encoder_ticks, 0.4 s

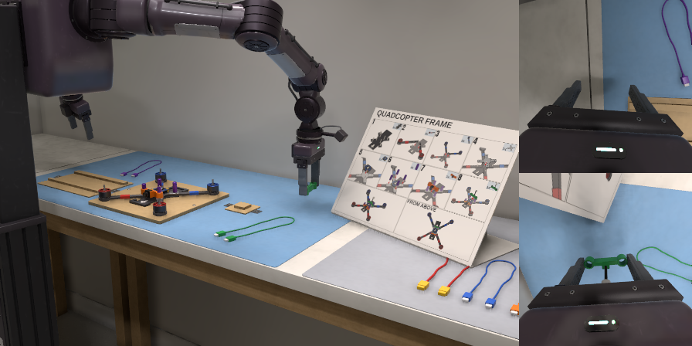R joints 84 53 -113 73 -62 4 3, 516 -394 67, 1 0 -100, -95 -32 -1, 78. L joints 99 106 -123 126 -57 -35 -78, 337 453 131, 29 25 -92, 4 -97 -25, 90. Torso joints 871. Base. Camera -601 -1292 494, 69 67 -26, 69 -72 -1
3005,2656,763,2883,1345,2092,2082,78,3173,3249,647,3485,1399,1649,1166,90,871,0,0,2048

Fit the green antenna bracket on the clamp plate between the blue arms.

3005,2688,814,3060,1295,2013,2409,68,3173,3248,645,3483,1402,1649,1165,90,872,0,0,2048
